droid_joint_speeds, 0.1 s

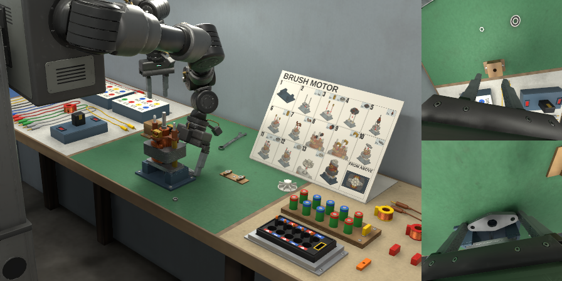R joints 75 -10 -129 53 -67 31 -33, 440 -50 900, -44 -7 -90, 16 -99 0, 110. L joints 95 27 -121 94 -61 3 -128, 540 240 1032, 1 0 -100, -97 24 -1, 45. Torso joints 928. Base. Camera -483 -1360 1678, 57 72 -40, 79 -61 1

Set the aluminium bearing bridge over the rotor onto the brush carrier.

[0.00, -0.01, -0.01, -0.01, 0.00, 0.01, 0.00, 0.11, 0.00, 0.00, 0.00, 0.00, 0.00, 0.00, 0.00, 0.59, 0.000, 0.000, 0.000, 0.00]
